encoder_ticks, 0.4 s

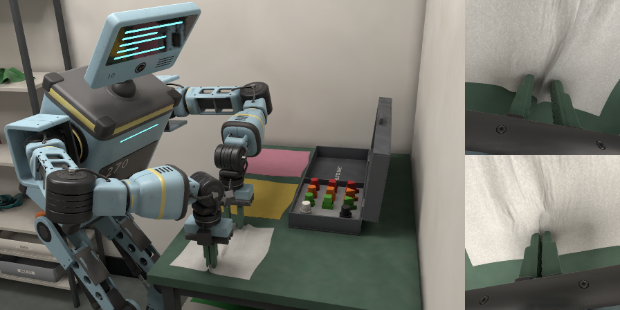R joints 126 37 -105 102 91 -76 -38, 514 -165 14, 0 1 -100, 97 23 0, 2. L joints 127 15 -105 98 93 -76 6, 475 20 18, 1 1 -100, -97 -24 -1, 24. Torso joints 344. Base. Camera 1105 -1007 718, -48 79 -37, 86 50 -5
3478,2464,855,3208,3084,1178,1612,2,3497,2214,848,3163,3111,1183,2116,24,344,0,0,2048

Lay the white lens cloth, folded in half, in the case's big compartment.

3475,2464,853,3206,3082,1179,1611,0,3496,2216,852,3146,3115,1179,2097,46,344,0,0,2048
